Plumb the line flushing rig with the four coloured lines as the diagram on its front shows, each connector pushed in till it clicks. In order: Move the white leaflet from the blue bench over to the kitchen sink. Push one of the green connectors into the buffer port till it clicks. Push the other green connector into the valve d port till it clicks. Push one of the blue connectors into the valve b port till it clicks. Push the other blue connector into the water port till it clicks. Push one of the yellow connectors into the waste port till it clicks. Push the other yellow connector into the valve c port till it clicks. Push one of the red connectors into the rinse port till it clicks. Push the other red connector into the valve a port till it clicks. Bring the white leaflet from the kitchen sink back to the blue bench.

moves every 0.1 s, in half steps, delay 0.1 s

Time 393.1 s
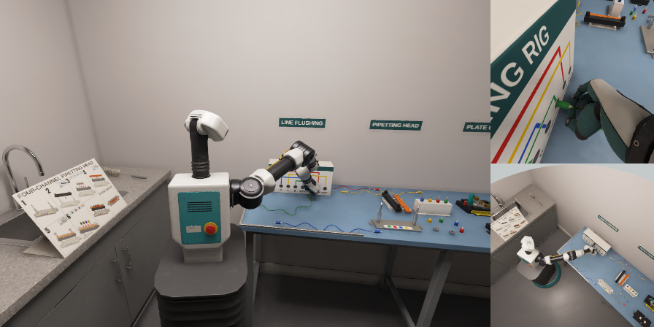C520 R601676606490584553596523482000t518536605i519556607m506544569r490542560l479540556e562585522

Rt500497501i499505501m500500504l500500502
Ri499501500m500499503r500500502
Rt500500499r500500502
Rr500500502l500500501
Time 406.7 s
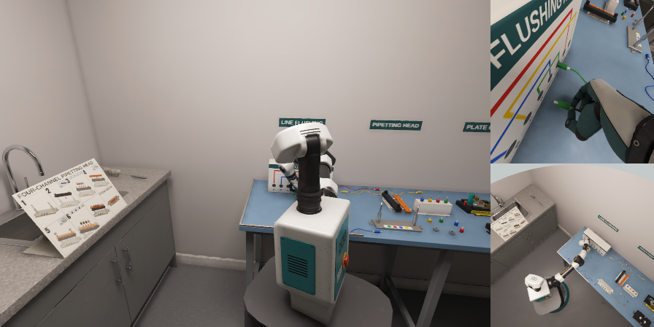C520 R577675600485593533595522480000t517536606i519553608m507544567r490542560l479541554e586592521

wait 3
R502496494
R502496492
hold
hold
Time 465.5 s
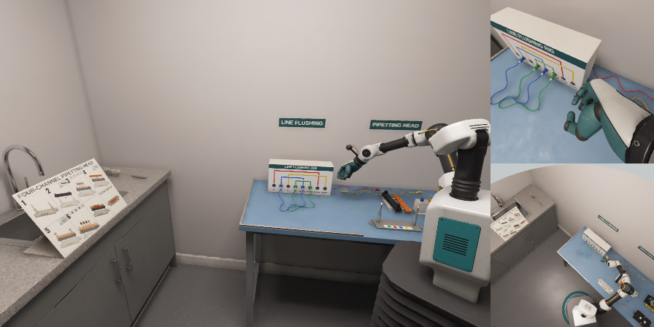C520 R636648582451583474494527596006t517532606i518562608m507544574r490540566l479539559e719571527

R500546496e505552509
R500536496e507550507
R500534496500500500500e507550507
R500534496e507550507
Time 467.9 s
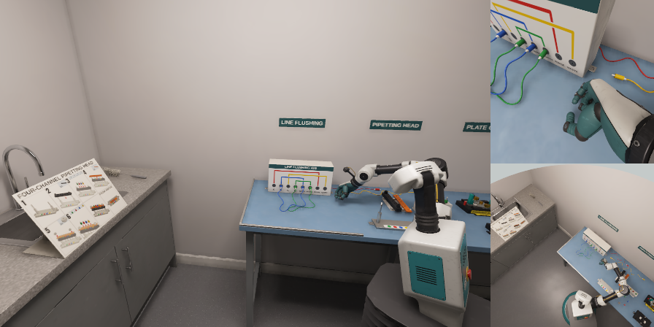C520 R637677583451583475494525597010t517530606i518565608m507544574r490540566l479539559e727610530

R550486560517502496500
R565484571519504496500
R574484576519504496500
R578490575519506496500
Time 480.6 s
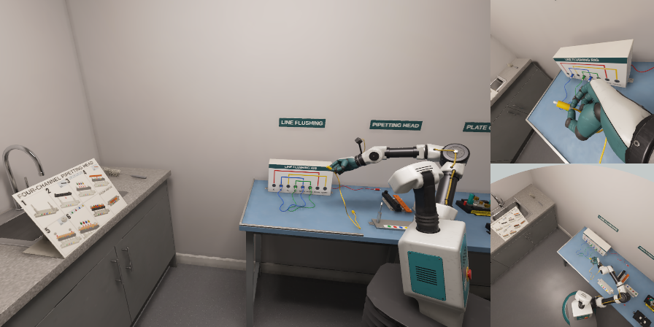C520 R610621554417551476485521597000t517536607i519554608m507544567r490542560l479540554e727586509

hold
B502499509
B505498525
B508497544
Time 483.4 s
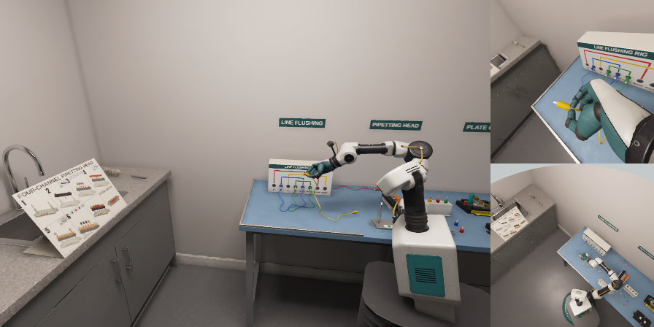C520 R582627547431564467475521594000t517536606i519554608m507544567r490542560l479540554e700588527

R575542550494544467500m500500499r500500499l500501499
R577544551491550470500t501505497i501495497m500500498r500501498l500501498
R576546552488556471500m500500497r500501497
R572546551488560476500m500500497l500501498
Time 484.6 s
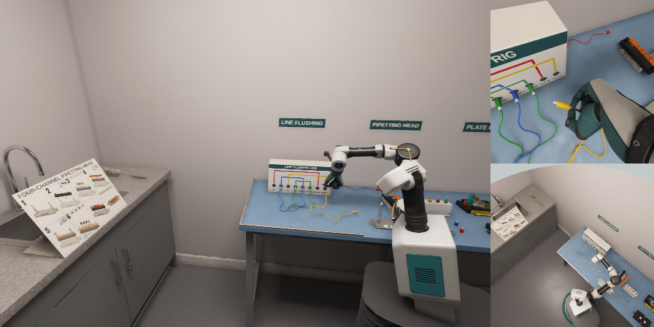C520 R618659582455587520585535540000t518537606i519553608m507545563r490543556l478542551e691594537

R521542534494554500500t500502499m500500502r500499502l501499502
R516540530495550502500m500499504r500499503
R512538524495546502500r500499503l501499503
R510534519497538503500m500500503
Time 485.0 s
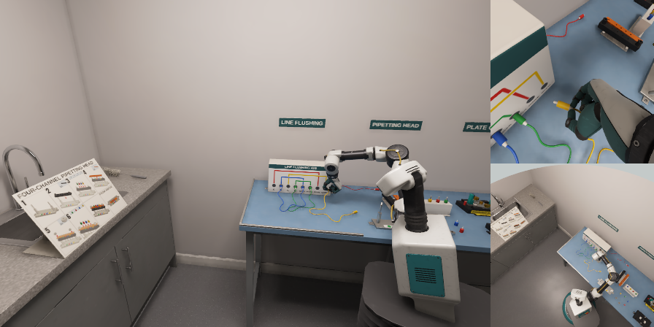C520 R622668589463588530593537509000t517536607i519553608m507544566r490542559l479541553e685596540

R505528513497532503500
R505524509497526503500
R504516506499520502500
R503510503499512502500
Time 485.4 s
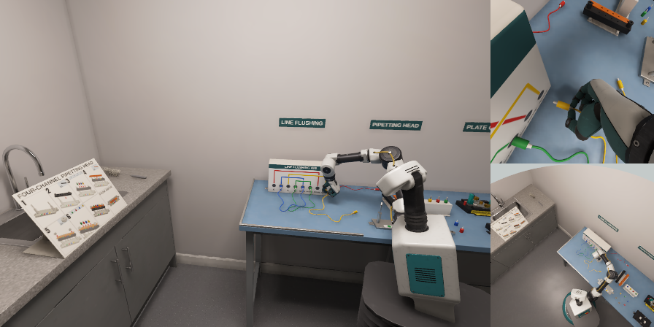C520 R623674593468588535592538487000t517536607i519553608m507544568r490542560l479541554e680599543

R501502503502508501500
R502496501502506501500
hold
hold
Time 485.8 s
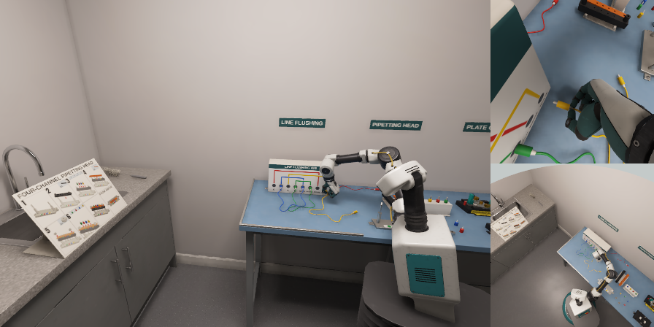C520 R624675594470588538590539482000t517536607i519553608m507544568r490542560l479541554e679600544

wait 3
R501496498
hold
hold
R499496497
hold
R501496498
R501496503
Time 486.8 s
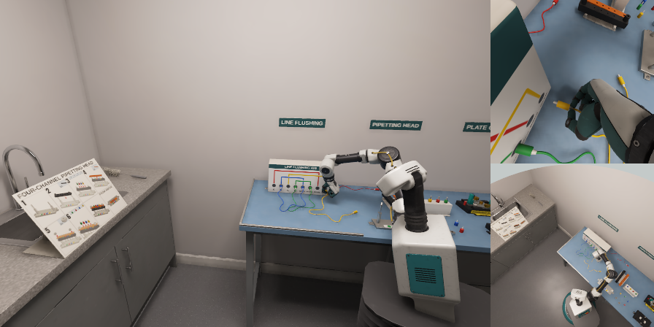C520 R623675594470588538590539482000t517536607i519553608m507544568r490542560l479541554e679600544

R503496508
R502498516497498501500
R504498521
R502498520497498501500
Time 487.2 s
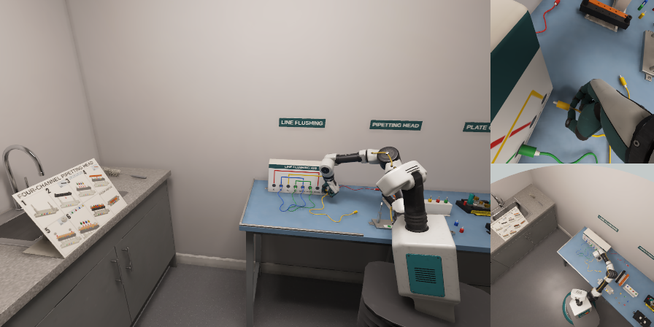C520 R623675596470588537590539482000t517536607i519553608m507544568r490542560l479541554e678600544

R504496517
R504496512
R503496510
R502496505504502500500
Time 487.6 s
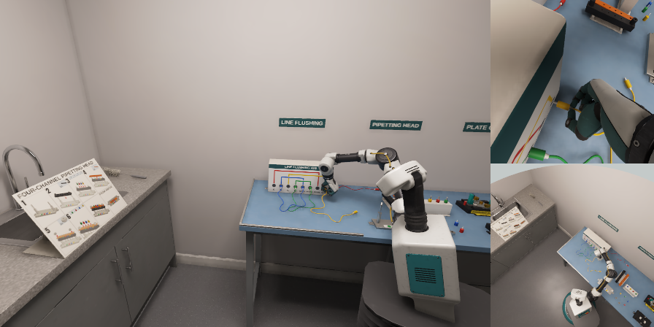C520 R624676600469588535590539482000t517536607i519553608m507544568r490542560l479541554e677602545

R501496503509504499500
R500496500516506498500t501504498i501496498
R500496500523508496500m500500499
R500496500520508498500t501505498i501495497r500500499l500500499
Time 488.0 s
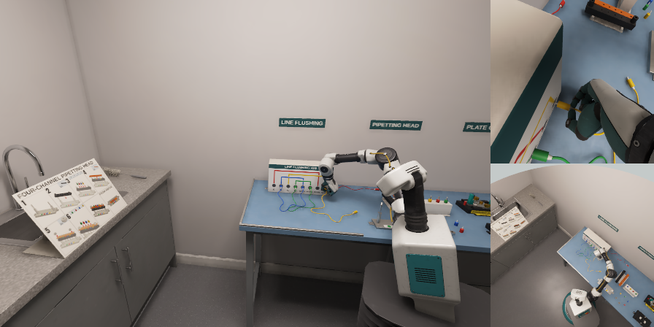C520 R624676601471586543590539482000t517537606i519554608m507544568r490542560l479541554e676601544

R500496500516506498500m500500498r500501498l500500498
Rt501506498i501494497m500500497r500501497
R502494501504502500500t501506497l500501498
Rm500501498r500501498
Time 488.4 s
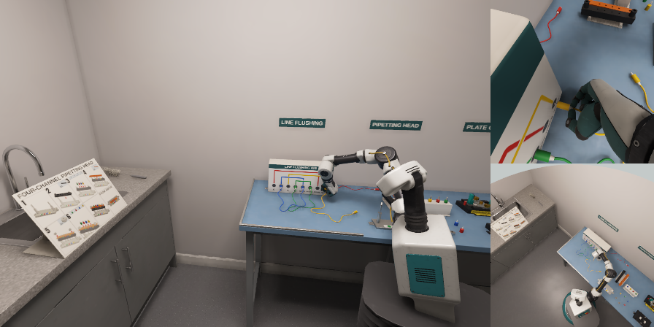C520 R624676601474582551590539483000t517537606i519553608m507544566r490542558l478541553e675600544

Rm500501498l500501499
hold
hold
R498496504503500499500
R500498506505500498500
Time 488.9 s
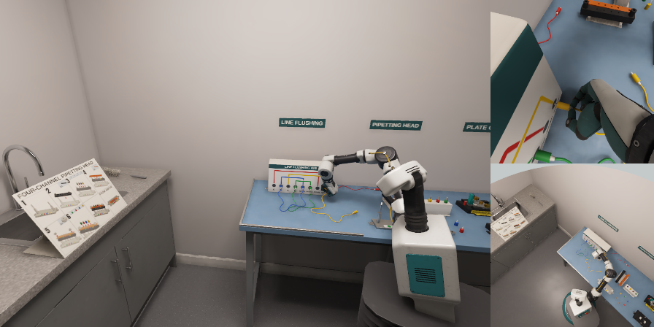C520 R624676601474582552590540482000t517537606i519553608m507545563r490543556l478542551e675600544

R499498513507500499500
R501496518
R503494519
R503494519
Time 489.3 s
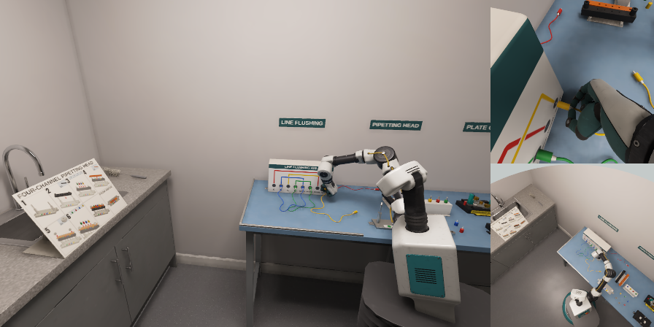C520 R624676602475581554591539483000t517537606i519554608m507545563r490543556l478542551e674600544

R503494519
hold
hold
R501494507
R500496500
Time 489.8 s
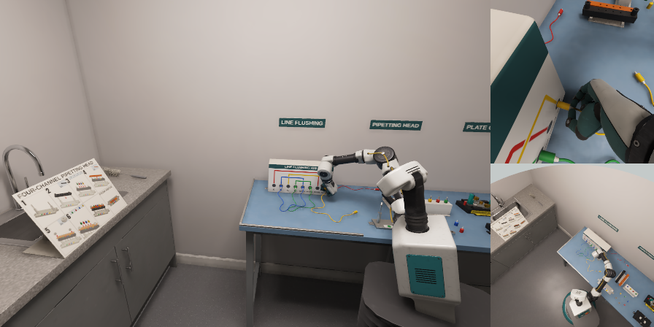C520 R624676603475581554591539483000t517538606i519554608m507545563r490543556l478542551e674600544

R500496494
R498496488
hold
Rt501505498i501495497
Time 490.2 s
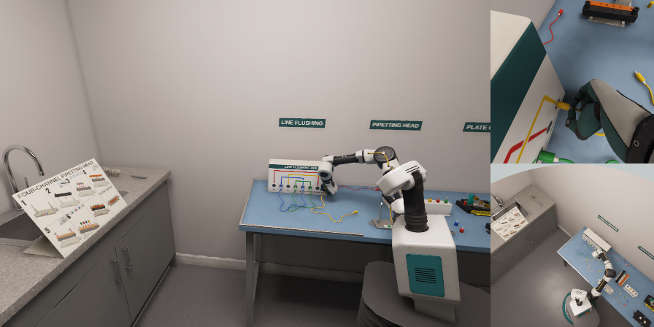C520 R624676603475580554590539484000t518537606i519553608m507545563r490543556l478542551e674599544

hold
hold
R502496496t500506497
hold
hold
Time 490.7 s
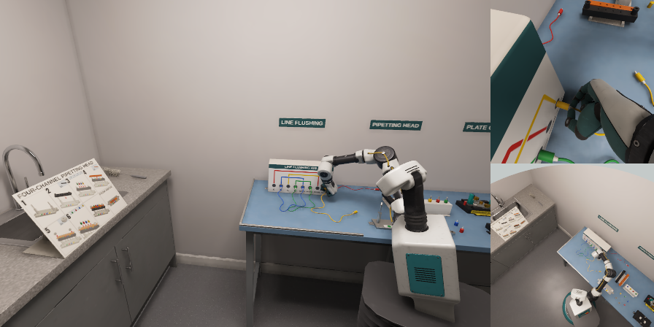C520 R624676603475580554591539484000t518537606i519553608m507545563r490543556l478542551e674599544

hold
Rr500500499
R499496493t500504498i501497498m500499502r500499501l501499501
R499494491t500499499i500503499m500498507r500500503l500500503
Rt499495501i499508500m499499507r500498508l501498507
R499496493t499495501i498508499m499498508r500499505l500499504
Rt500496500i499506500m500500503
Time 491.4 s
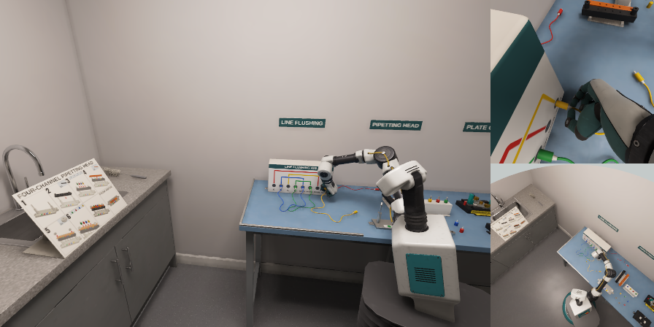C520 R624676602475580554591539484000t518536606i519556608m507543568r490542560l478541554e674599544

R501496498m500500502r500500502l500500502
Rm500501502
Rr500500502
Rm500500502r500500502
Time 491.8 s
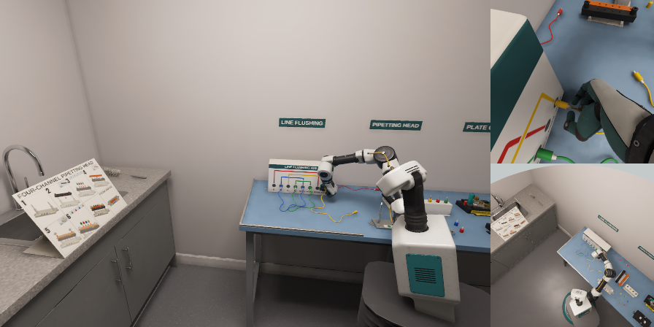C520 R624676602475580554591539484006t518532606i518562608m506543572r490541564l478540558e674599544

Rr500499501l501499501
R500492494r500499501
R502486490
R503474482
R504462474
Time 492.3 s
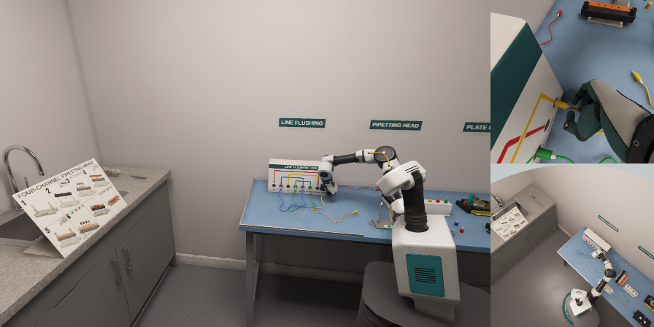C520 R624675602475580554591539484006t518532606i518563608m506543574r490540566l479539560e674598543

R504460469
R502466473
R501480481
hold
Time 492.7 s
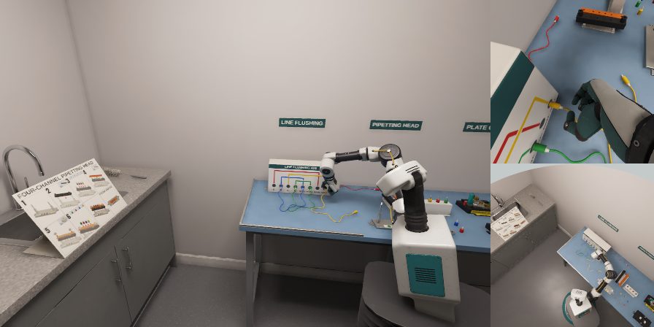C520 R624668596475580554591539484006t518532606i518563608m506543574r490540566l479539560e678595541

hold
R501496498
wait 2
R503494499
hold
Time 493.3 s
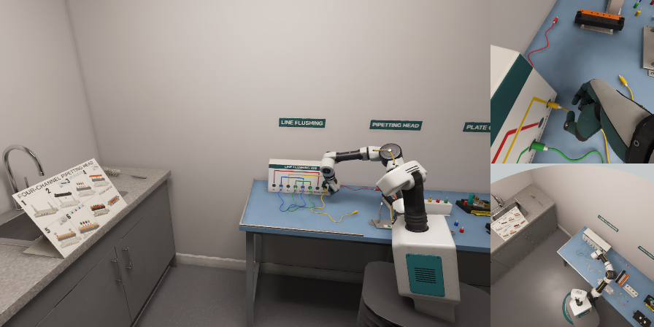C520 R624668596475580554591539484006t518532606i518563608m506543574r490540566l479539560e678595540

R501496498
hold
hold
R502498494500502500500t500497500i500502500
R505500489498506499500
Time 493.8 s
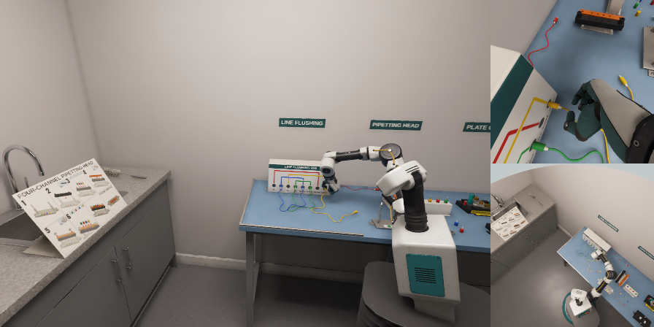C520 R624667596475580554591539484006t518532606i518563608m506543574r490540566l479539560e678595540

R509506478496514498500
R514510465492522499500
R523516449488534497500
R529520434483544495500
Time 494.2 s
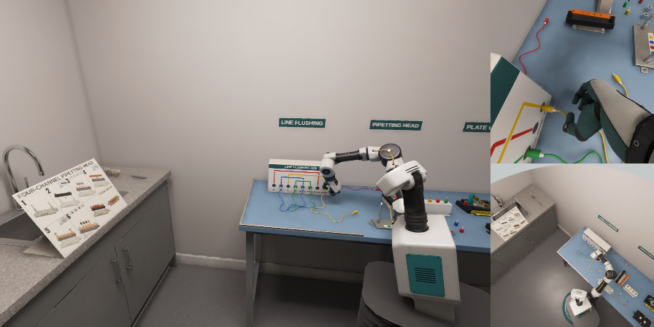C520 R626669592481582554589538474010t518529606i518564608m506543574r490540566l479539560e677595540

R535522424480550490500
R538520418480554485500
R537514414482554482500
R537508416480550479500
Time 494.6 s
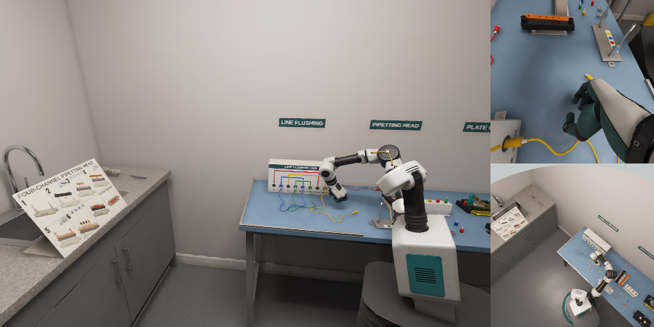C520 R634674577504589546576527441010t518529606i518564608m506543574r490540566l479539560e677597542

R534502423482544475500
R530498432484538476500
R522498446489528480500
R515496463493518486500
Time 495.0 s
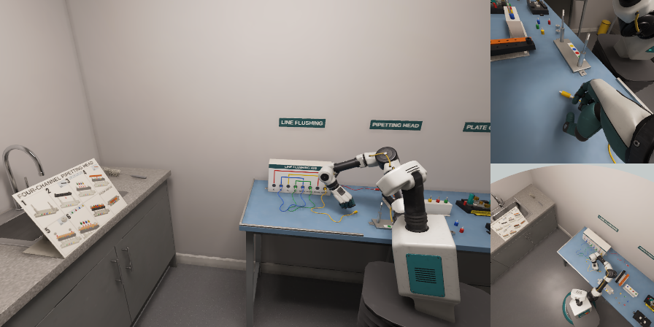C520 R642676561531590529556507417010t518529606i518564608m506543574r490540566l479539560e677601545

R509496478495510491500
hold
R502498494
hold
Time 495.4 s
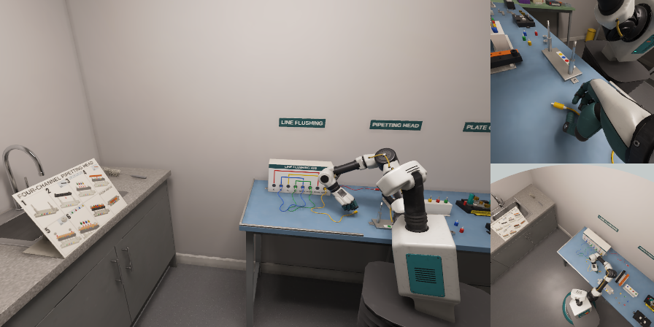C520 R644676555540589522548500412010t518529606i518564608m506543574r490540566l479539560e677602546

hold
hold
R506504496500498500500
R513514495500496500500
R522526494500492500500
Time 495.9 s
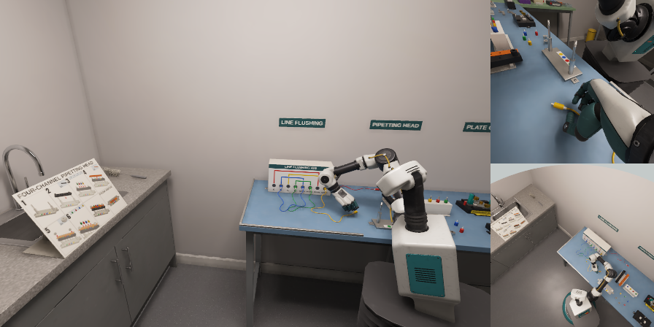C520 R645677555540589522549500413010t518529606i518564608m506543574r490540566l479539560e677603546

R526534493500490500500
R523536492500492500500
R514530493
R506520496500498500500
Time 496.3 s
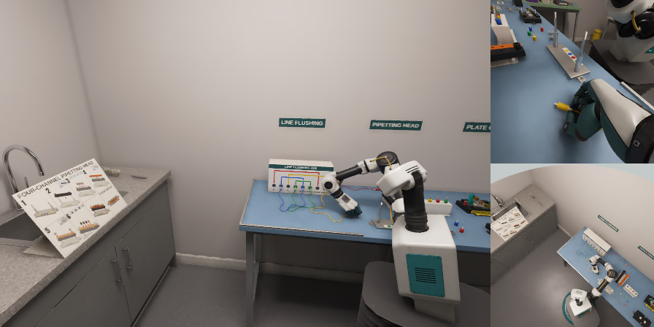C520 R649684554538589525554500416010t518529606i518564608m506543574r490540566l479539560e681608548

R501510498
R501502498
hold
hold
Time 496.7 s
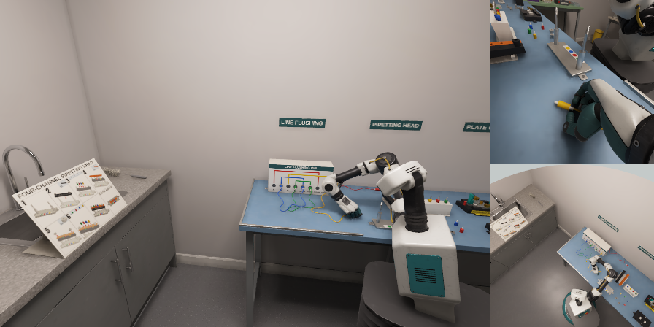C520 R650687554538589525554500416010t518529606i518564607m506543574r490540566l479539560e681609549

Rt499500501
R501500498t499505501i500496501
hold
Ri500495500
Ri500495500
Ri500495500
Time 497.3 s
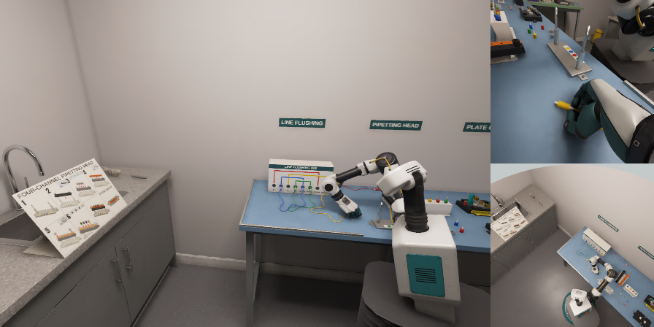C520 R650686554538589525554500416004t518533607i518561608m506543574r490540566l479539560e681609549

Rt499502500i500495500
Rt499503500i500495500
Ri500495500
Rt500500499i501498499
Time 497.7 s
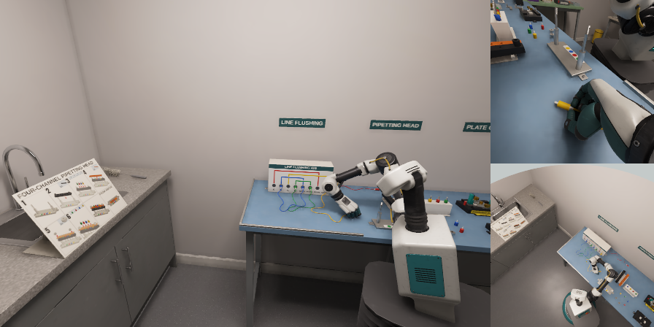C520 R650686554538589525554500416000t518534607i519556608m506543574r490540566l479539560e681609549

Rt500503497i501496497m500500498r500500497l500500498
Rt500504497m500500497l501500497
Rt500506498i501495498m500500497r500500497
Rt500505498m500500497r500500497l501501497
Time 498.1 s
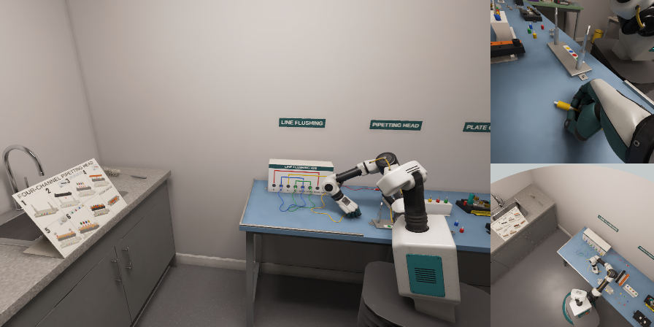C520 R650687554538589525554500416000t518534606i519556608m506543572r490540564l479539558e681609549

Rm500500497r500500497
hold
R501498498m500500497r500500497l500500498
R501494498
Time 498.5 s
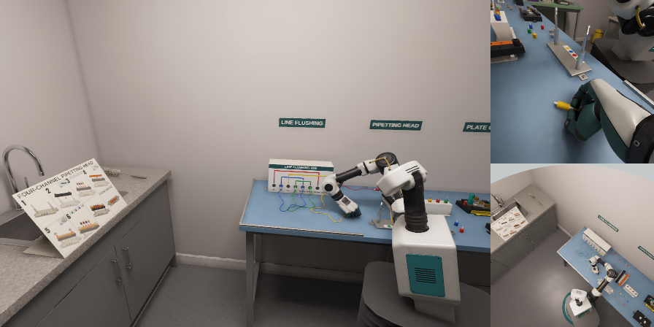C520 R650687554538589525554500416000t518534606i519556608m506543569r490540560l479540555e681609549

R501486498m500500497r500501497l500500498
R503472499m500500497l500501498
R502460501t500503499i500497498m500501498l500501499
R499450508501496503500t500502499m500501500r499501500l500501500
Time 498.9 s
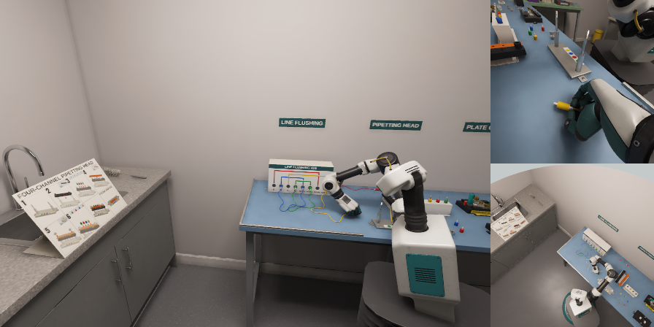C520 R650682555538589525554500416000t518536606i519554607m506544565r490541557l479541552e683608548

R492446520504492506500t500502500i500498499m500501502r499501502l500500502
R480448537507486509500
R472450553510478513500m500500502r500500502
R461450568514468514500
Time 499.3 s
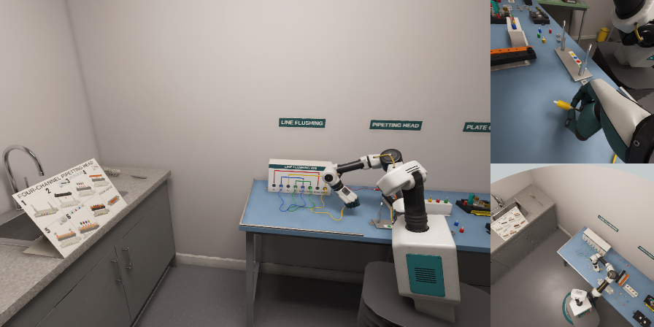C520 R647673561531590530560505420000t518536606i519554608m506544566r490542559l478541554e683604546

R455448574516464515500
R455450568514464512500t500502499i500497499
R463454554513468510500t500503499
R475466535511478505500i501496498m500500499r500500499
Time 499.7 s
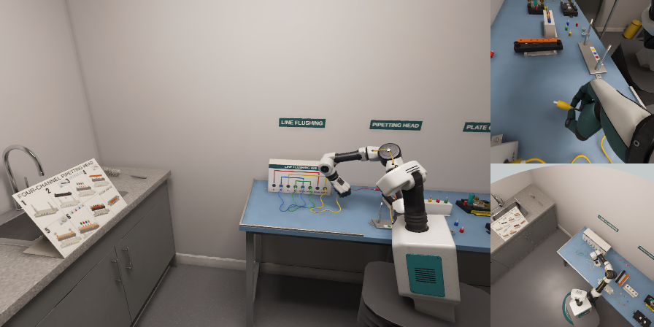C520 R637664576514589544577519438000t518536606i519554608m506544567r490541560l478541554e676594540

R486476518506486502500t500502499i500497499
R493488506m500500501
R500494500502498501500r500500501
hold
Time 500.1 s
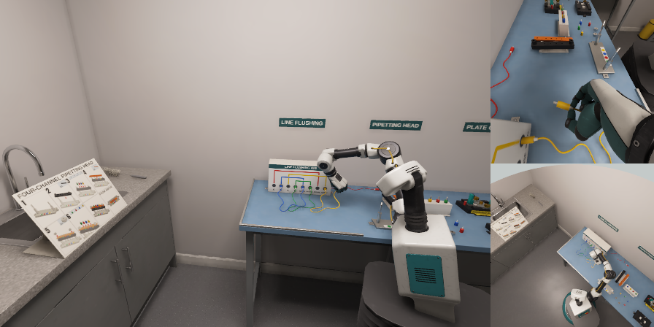C520 R634660580508588548581522446000t518536606i519553608m506544567r490541559l478541554e674591538

hold
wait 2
R500498496
hold
hold
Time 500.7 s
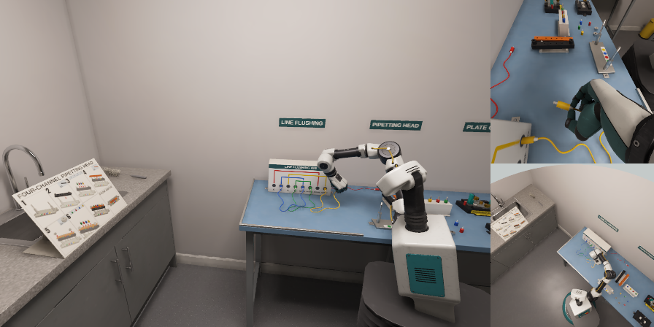C520 R634660580508587548581522446000t518536606i519553608m507544568r490541560l478541554e674591537

hold
B503500502
B510502508
R498498499 B520505517
B530508526
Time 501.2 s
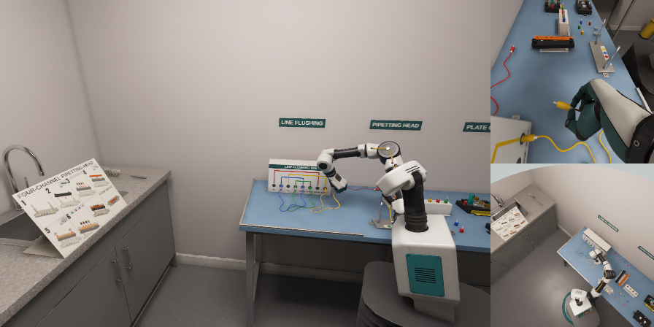C520 R632660580507587548582523447000t518536606i519553608m507544568r490541560l478541554e671591538

B537510532
B541511535
B540511535
B536509531
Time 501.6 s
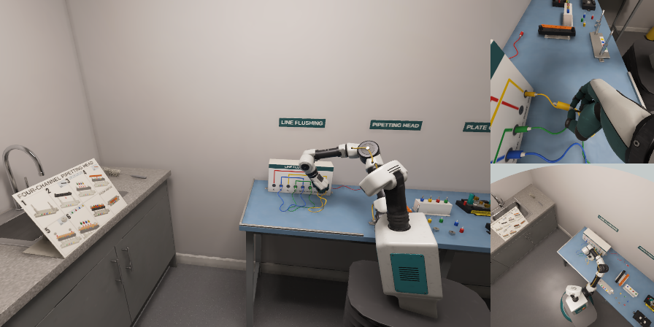C520 R603660580503587549586522454000t517536606i519553608m507544568r490541560l478541554e646591541

B529508525
B519505516
B508502507
hold
